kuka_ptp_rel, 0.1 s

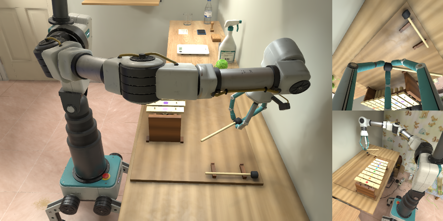R joints 109 42 -107 53 -59 95 -6, 660 -259 158, -18 31 -94, -95 -30 8, 21, tips 0 -15 199, 15 9 199, -15 10 199. Torso joints 252. Base. Camera 433 -977 699, -2 82 -57, 100 3 0

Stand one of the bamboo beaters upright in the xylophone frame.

PTP_REL {A1 -0.06, A2 -0.12, A3 0.77, A4 1.25, A5 3.20, A6 1.19, A7 -3.45}
GRIP(6.2)
